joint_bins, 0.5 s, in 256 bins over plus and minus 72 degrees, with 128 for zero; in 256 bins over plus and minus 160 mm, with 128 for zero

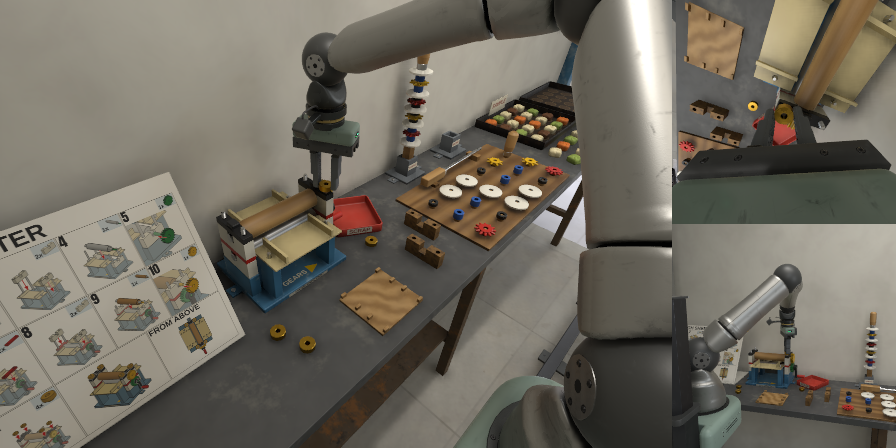R joints 56 49 63 94 -47 67 -99, 568 -145 179, 0 0 -100, 89 46 0, 25. Torso joints 514. Base. Camera 111 284 569, 55 -56 -62, -70 -72 2

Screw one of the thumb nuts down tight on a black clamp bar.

121 120 113 128 141 121 196 0 127 128 128 128
